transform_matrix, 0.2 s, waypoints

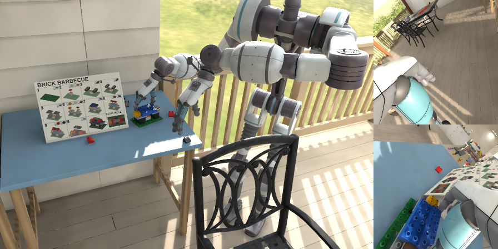R 353 -605 861, -5 -18 -98, 95 -32 1, 61, tips 20 2 154, 21 111 155, 9 56 79. L 682 -127 1126, 0 0 -100, -100 0 0, 119, tips 21 14 152, 30 -130 154, 6 -130 154. Base. Camera 1585 393 1803, -72 -42 -56, -54 84 7
right matrix: 0.311 0.949 -0.051 0.353 0.931 -0.315 -0.182 -0.605 -0.189 0.009 -0.982 0.861; gripper: 0.061; thumb: 0.020 0.002 0.154; index: 0.021 0.111 0.155; middle: 0.009 0.056 0.079
left matrix: 0.001 -1.000 0.000 0.682 -1.000 -0.001 0.001 -0.127 -0.001 0.000 -1.000 1.126; gripper: 0.119; thumb: 0.021 0.014 0.152; index: 0.030 -0.130 0.154; middle: 0.006 -0.130 0.154
base: 0.000 0.000 0.000

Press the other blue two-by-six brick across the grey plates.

right matrix: 0.309 0.949 -0.058 0.353 0.932 -0.315 -0.180 -0.604 -0.190 0.001 -0.982 0.856; gripper: 0.046; thumb: 0.022 0.020 0.154; index: 0.023 0.092 0.155; middle: 0.009 0.055 0.079
left matrix: 0.000 -1.000 0.000 0.682 -1.000 0.000 0.000 -0.127 0.000 0.000 -1.000 1.127
base: 0.000 0.000 -0.001
